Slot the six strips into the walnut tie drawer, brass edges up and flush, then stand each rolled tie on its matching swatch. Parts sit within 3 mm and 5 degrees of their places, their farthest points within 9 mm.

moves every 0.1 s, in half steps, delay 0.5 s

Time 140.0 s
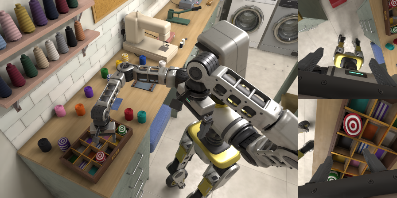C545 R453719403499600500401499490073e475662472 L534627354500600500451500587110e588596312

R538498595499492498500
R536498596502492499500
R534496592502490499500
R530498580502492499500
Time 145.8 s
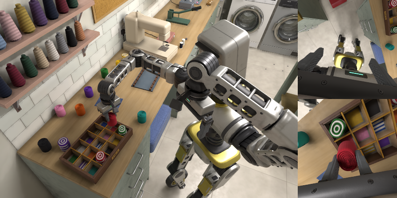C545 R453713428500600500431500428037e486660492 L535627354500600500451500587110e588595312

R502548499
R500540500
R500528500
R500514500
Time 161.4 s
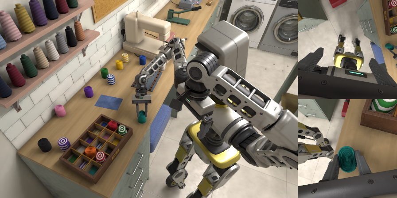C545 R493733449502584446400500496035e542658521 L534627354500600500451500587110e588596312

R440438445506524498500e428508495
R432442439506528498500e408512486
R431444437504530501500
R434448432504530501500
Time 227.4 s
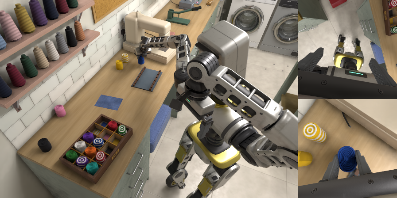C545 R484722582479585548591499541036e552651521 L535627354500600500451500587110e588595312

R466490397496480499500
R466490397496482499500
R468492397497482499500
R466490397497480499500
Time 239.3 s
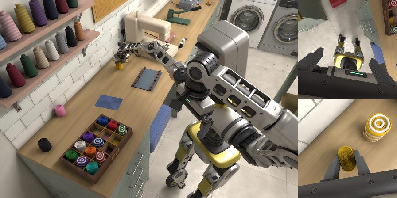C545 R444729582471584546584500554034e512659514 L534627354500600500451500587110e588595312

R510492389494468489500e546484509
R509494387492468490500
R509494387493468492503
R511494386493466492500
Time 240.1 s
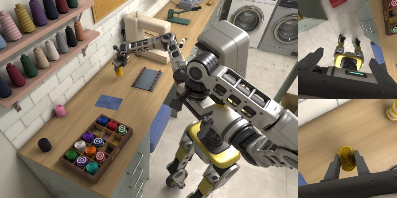C545 R447721540467591527555495584035e533649520 L534627354500600500451500587110e588595312

R509492387493466498500
R509490387495466498500
R509490387495466498500
R510490389494466500500
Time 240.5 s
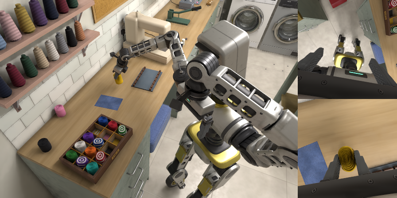C545 R449719515466593514531497595032e536647520 L534627354500600500451500587110e588595312

R510490389494466502500e478514497
R510490389494466502500e471520497
R508490389495468504500
R508490389496468506500
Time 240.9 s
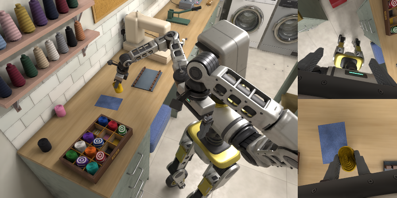C545 R451717493465594504509499600032e534647520 L535627354500600500451500587110e588595312

R510490389496466506500
R510488389494466506500
R510488389494468506500
R508488389494468508500
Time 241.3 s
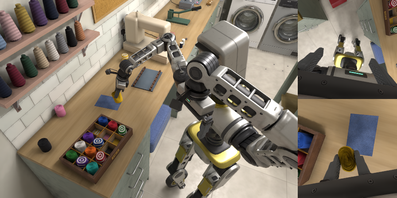C545 R453714466464593490480503598032e527651519 L535627354500600500451500587110e588595312

R510488389495468510500
R510488389496468512500
R510488389496468512500
R507490400498472511500
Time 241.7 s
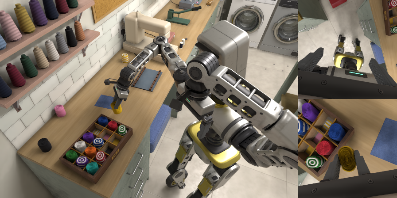C545 R455712445463591479459505591032e515655515 L535627354500600500451500587110e588595312

R506492415498476511500
R505502441496484508500e465508468
R501514468498490505500e483506483
R500514487e494504494
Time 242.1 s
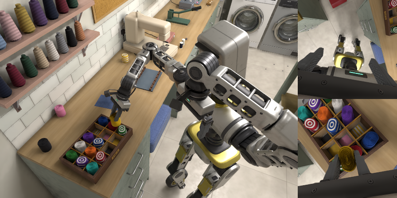C545 R457709417463586466436502577032e500661506 L535627354500600500451500587110e588595312

R501508497e499504498
Re501498504
hold
hold
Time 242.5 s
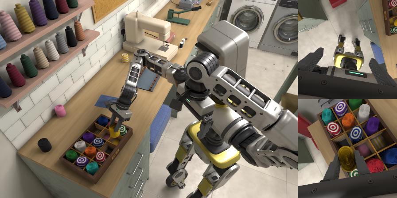C545 R458711406462584461428500569032e492664499 L535627354500600500451500587110e588595312

hold
R500512500
R501526497
R501540497499500498500
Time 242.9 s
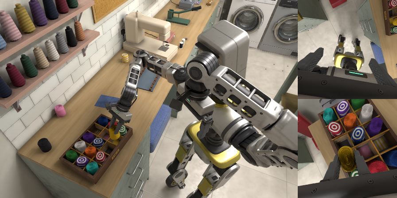C545 R458711406462584461428500569032e491664499 L535627354500600500451500587110e588595312

R500546500
R500548500
R500546500
R502538499
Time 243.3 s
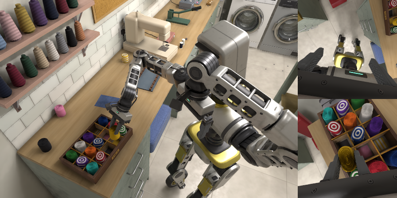C545 R458714406462584461428500569032e491665498 L535627354500600500451500587110e588595312

R500528500
R501516502
hold
hold
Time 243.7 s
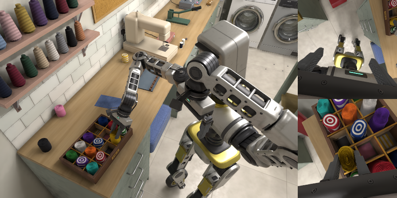C545 R458725406463584461428501569032e491668498 L534627354500600500451500587110e588595312

hold
hold
hold
R499498498
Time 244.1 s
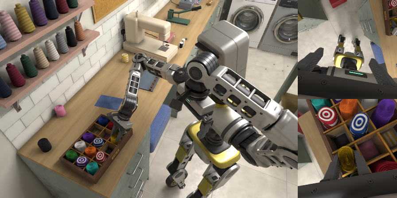C545 R458728406463584461428500569032e491669497 L534627354500600500451500587110e588595312

R497498499
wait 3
R500500500500500500514
hold
hold
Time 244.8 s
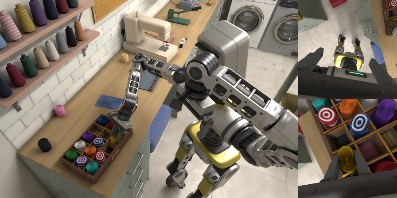C545 R458728406463584461428500569032e491669497 L534627354500600500451500587110e588595312

hold
hold
hold
R502488499500500500526
R502474499
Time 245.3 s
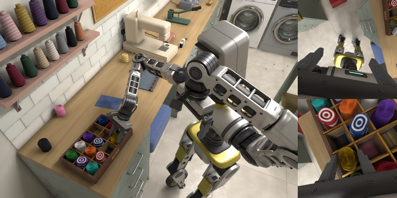C545 R458728406463584461428500569046e491669497 L535627354500600500451500587110e588595312

R500460500
R498454501
R500460500
R500472500
R500486500
hold
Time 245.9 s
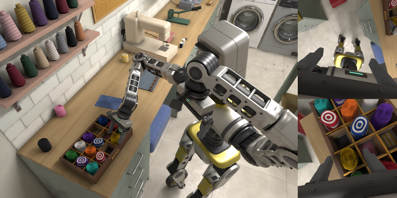C545 R458723406463584460428501569072e491668498 L535627354500600500451500587110e588595312

R500500500
hold
B500500501
B500500508
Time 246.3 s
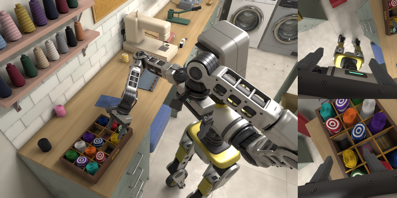C545 R458716406463584461428500569072e491666498 L535627354500600500451500587110e588595312

B500500521
B500500536
R501500497 L501500497 B500500549
B500500559
R501500497 B500500567
B500500571
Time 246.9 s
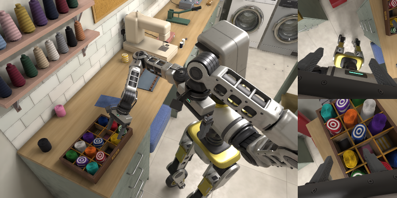C545 R458716404463584460427501568072e489666496 L535627353500600500450500586110e591595312

B500500571
B500500568
B500500561
B500500552
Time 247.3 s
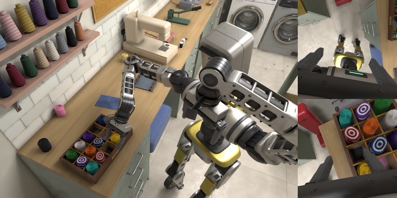C545 R460716380472584454415501553072e474666478 L546627345500600500435500576110e607595315

R498500501 B500500540
B500500526
R499500503 B500500511
L498500501 B495500502
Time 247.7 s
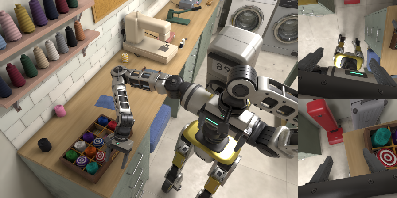C545 R467716358481584449407500537072e461666454 L557627339500600500422500562110e625595322

R499500503 B485500499
B474500500
B463500500
B454500500
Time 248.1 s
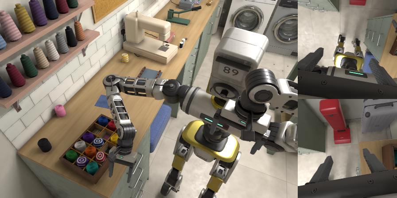C545 R473716346486584448404500527072e458666443 L565627337500600500416500554110e632595326

B446500500
B440500501
B436500501
B435500500
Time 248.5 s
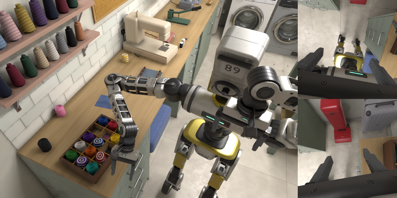C545 R478716355486584448404500527072e463666452 L570627345500600500416500554110e637595334

B435500500
B437500500
L500500500 B441500500
B447500500
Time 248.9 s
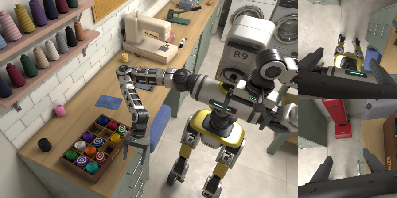C545 R490716373486584448404500526072e477666474 L582627364500600500416500554110e651595356

B454500501
B463500501
B473500500
B484500500
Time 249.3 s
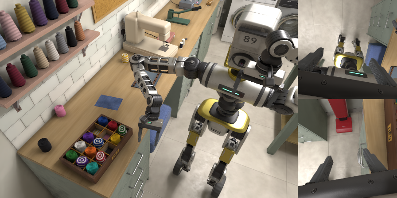C545 R507716400486584447404500526072e492666497 L599627391500600500416500554110e666595379

hold
hold
R494502513501504497500 B500500500
R489500536503510497500
